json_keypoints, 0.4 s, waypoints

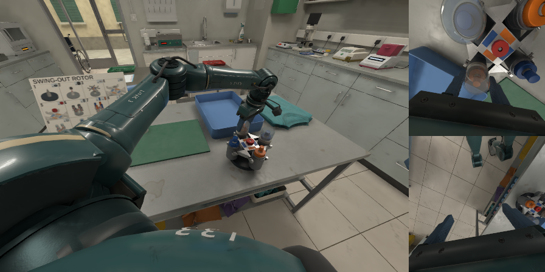R 370 -190 332, 0 0 -100, 0 100 0, 110. L 590 183 128, 6 17 -98, -96 29 -1, 52. Base. Head 35 41. Camera 98 48 486, 62 43 -65, 57 -82 0
{"right": {"points": [370.2, -190.4, 452.1, 370.1, -255.4, 332.1, 370.1, -125.4, 332.1]}, "left": {"points": [583.0, 161.9, 245.7, 555.7, 193.0, 127.4, 624.8, 172.2, 128.1]}, "base": [0.0, 0.0, 0.000], "head": [0.610, 0.714]}

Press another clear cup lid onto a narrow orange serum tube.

{"right": {"points": [370.4, -190.2, 452.2, 370.4, -255.2, 332.2, 370.3, -125.2, 332.2]}, "left": {"points": [583.0, 161.6, 250.8, 560.6, 191.5, 132.6, 620.1, 173.6, 133.1]}, "head": [0.609, 0.714]}
